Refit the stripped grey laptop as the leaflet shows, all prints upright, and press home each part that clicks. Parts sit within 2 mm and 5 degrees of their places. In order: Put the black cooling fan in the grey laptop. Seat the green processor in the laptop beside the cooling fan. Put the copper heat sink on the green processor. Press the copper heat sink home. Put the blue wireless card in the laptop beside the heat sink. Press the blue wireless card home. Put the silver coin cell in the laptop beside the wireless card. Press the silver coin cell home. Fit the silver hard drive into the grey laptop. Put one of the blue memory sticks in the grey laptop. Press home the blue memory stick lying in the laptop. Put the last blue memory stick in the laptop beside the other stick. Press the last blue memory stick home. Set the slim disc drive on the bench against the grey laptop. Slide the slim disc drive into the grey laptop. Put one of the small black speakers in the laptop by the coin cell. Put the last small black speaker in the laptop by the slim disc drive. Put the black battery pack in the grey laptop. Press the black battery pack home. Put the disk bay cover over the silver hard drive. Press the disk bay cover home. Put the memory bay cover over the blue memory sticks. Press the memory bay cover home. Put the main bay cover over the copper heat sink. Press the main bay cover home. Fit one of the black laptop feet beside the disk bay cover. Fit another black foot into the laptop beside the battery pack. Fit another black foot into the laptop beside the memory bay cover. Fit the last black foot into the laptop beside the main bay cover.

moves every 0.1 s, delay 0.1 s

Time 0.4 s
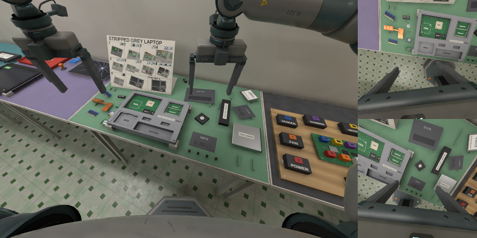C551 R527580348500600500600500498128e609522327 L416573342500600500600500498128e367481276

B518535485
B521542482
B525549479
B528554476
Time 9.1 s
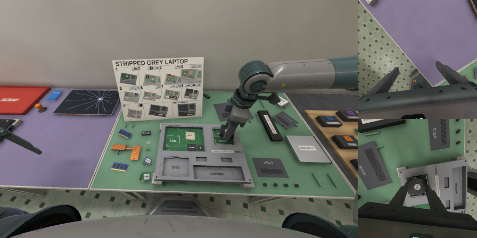C551 R548619329501600499468500405057e631540316 L363611287500600500552500586128e350496217

R420500493500488501500e423497547
R420499493500487501500
R421499493500487501500
R424500494500488501500
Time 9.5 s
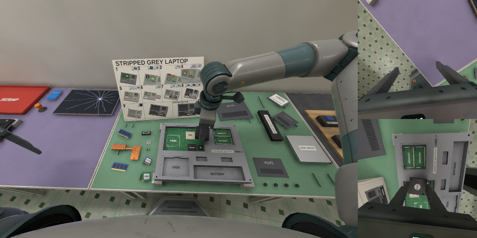C551 R521618327501600499482499402057e604538333 L363610287500600500552500586128e350496217

R434502494501490501500
R446506495501491501500
R466511497
R483515498
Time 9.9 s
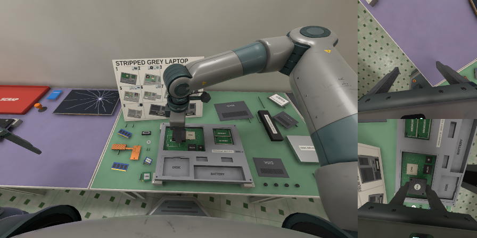C551 R498619325502600500495500400057e579539341 L364610287500600500552500586128e351496217

R496512499
R500506499500500501500
hold
hold
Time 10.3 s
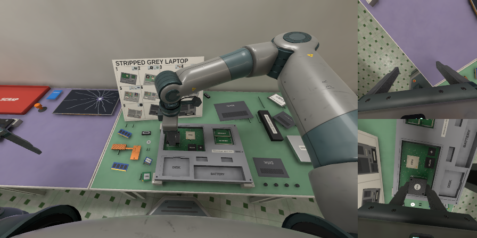C551 R493623325501600500497500400057e575543342 L364610287500600500552500586128e351496216

hold
hold
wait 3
R501503499e498499500
R501507499
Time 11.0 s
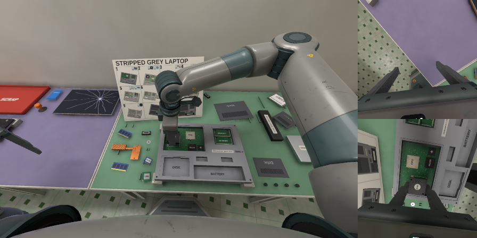C551 R493623325501600500497500400057e575543342 L364610287500600500552500586128e351496217

R501509498
R501509498
R501509498
R501508499
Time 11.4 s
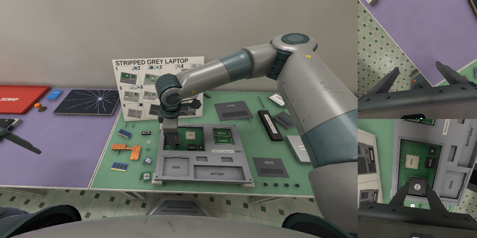C551 R493626325501600500497500400057e575543342 L364610287500600500552500586128e351496216

R501507499
R501504499
R501502499
hold
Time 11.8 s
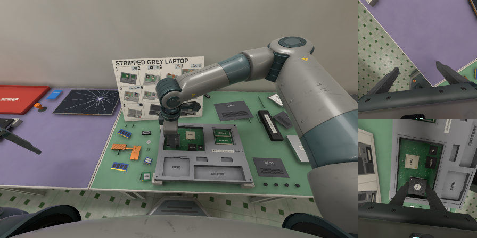C551 R493629325501600500497500400057e574545343 L364610287500600500552500586128e351496216

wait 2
R501500499500500501510
R501500499500500501507
hold
R501499499500500500500
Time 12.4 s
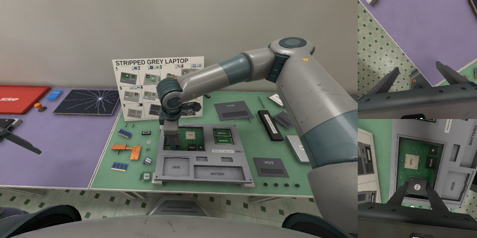C551 R493629325500600500497500400064e575546343 L364610287500600500552500586128e351496216

R501497499
R501489499
R500480500
R500475499
R501477499
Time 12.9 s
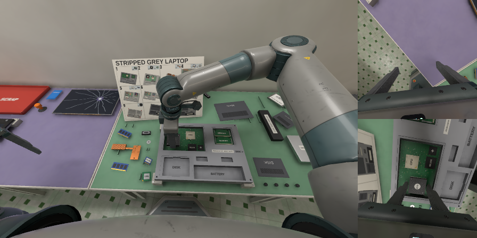C551 R493626325500600500497500400064e575544342 L364610287500600500552500586128e351496216

R501485499
hold
R501498499
hold
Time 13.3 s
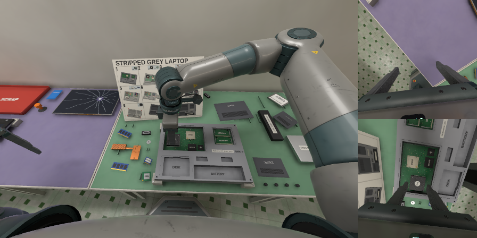C551 R493620325500600500497500400064e575540342 L364610287500600500552500586128e351496217

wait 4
R502500499
hold
hold
R501499499
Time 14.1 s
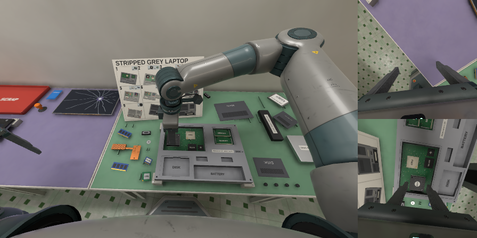C551 R494621325500600499497499400064e576540342 L364610287500600500552500586128e351496216

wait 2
R493499488500499500467
R484498476
R472498458500497500500
R463497447500496500500
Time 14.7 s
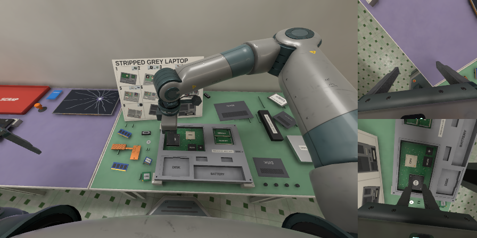C551 R491620322500600499498499400031e573540342 L364610287500600500552500586128e351496216

R457498439500495500500e430496500
R456498437500495500500
R461499442500495501500
R468501451500496501500
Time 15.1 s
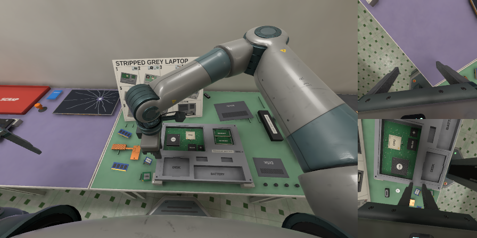C551 R478620303501600500503500400031e552539343 L364611287500600500552500586128e351496217

R477503464
R484505475
R492505486
R497505493
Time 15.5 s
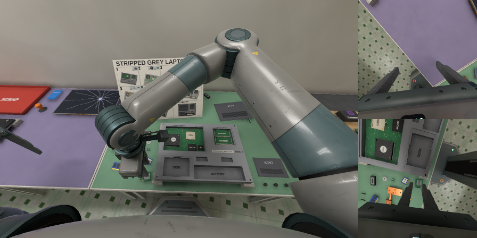C551 R469621289500600500506500400031e535540340 L364611287500600500552500585128e351496217

hold
R501501499
hold
hold
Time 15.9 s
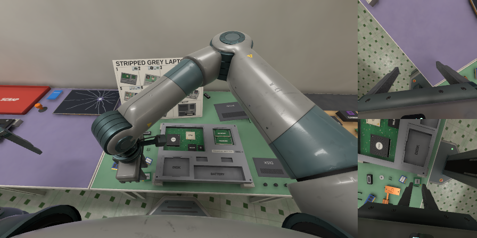C551 R468623288500600500506500400031e533542340 L364611287500600500552500585128e351496217

R500503500500499506500
R500508500499497514500
R500514499498495523500
R500517498498494528500
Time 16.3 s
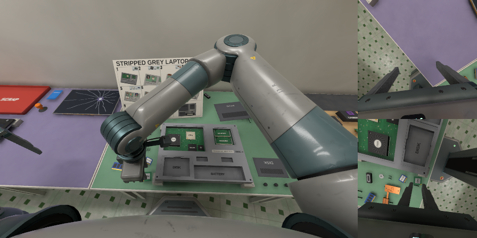C551 R468624288494600499507500400031e537544341 L364611287500600500552500586128e351496217

R501523498498496522500
R502528498499498513500
R501527498
R500521498
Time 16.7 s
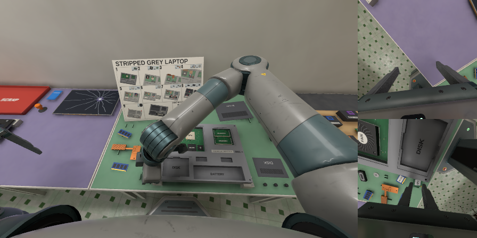C551 R467633288469595496513500401031e553558343 L364610287500600500552500586128e350496217

R501512499
hold
hold
hold
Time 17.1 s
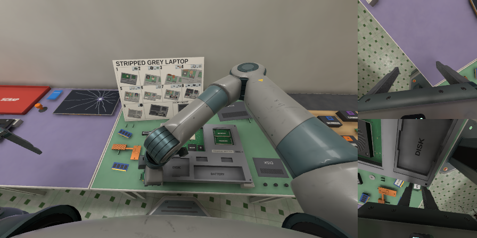C551 R467637288468595496513500401031e555564343 L364611287500600500552500586128e351496217

hold
R501500499500500499479
hold
R500500499
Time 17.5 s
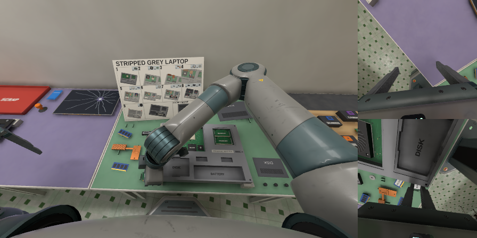C551 R468637288468595496513500401021e555564343 L364611287500600500552500585128e351496217

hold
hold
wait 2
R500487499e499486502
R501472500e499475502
